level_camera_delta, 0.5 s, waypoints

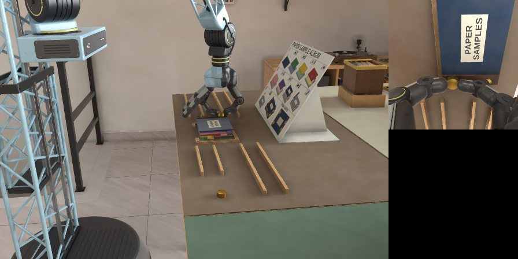R 81 405 1281, 0 100 0, -100 0 -1, 16, tips 0 -22 157, 30 126 156, 0 17 159, -30 126 155. Camera 448, -1 34 94, 100 3 0

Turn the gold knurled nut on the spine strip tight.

R501500501500604500485t500507496i500501500m500488493r500500500
